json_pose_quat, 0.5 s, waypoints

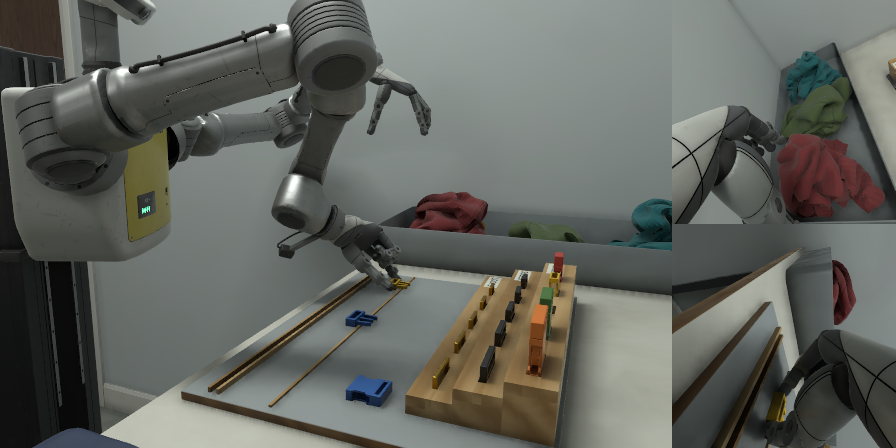R 560 17 26, 66 -26 -71, 40 91 5, 18, tips 14 24 134, 17 70 135, 7 47 80, -11 43 71. L 591 326 294, 0 0 -100, -100 0 0, 104, tips 9 10 133, 25 -112 135, 6 -113 135, -11 -113 131. Base. Camera 490 -987 329, -3 98 -19, 100 3 0
{"right": {"position": [0.560, 0.017, 0.026], "rotation": [0.378, 0.199, 0.902, -0.058], "gripper": 0.018, "thumb": [0.014, 0.024, 0.134], "index": [0.017, 0.070, 0.135], "middle": [0.007, 0.047, 0.080], "ring": [-0.011, 0.043, 0.071]}, "left": {"position": [0.591, 0.326, 0.294], "rotation": [0.001, 0.707, -0.707, 0.000], "gripper": 0.104, "thumb": [0.009, 0.010, 0.133], "index": [0.025, -0.112, 0.135], "middle": [0.006, -0.113, 0.135], "ring": [-0.011, -0.113, 0.131]}, "base": [0.000, 0.000, 0.000]}

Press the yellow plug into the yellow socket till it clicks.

{"right": {"position": [0.566, 0.013, 0.047], "rotation": [0.374, 0.208, 0.902, -0.060], "gripper": 0.001, "thumb": [0.017, 0.055, 0.124], "index": [0.021, 0.043, 0.124], "middle": [0.007, 0.047, 0.073], "ring": [-0.011, 0.043, 0.066]}, "left": {"position": [0.592, 0.326, 0.293], "rotation": [0.001, 0.707, -0.707, -0.001]}}
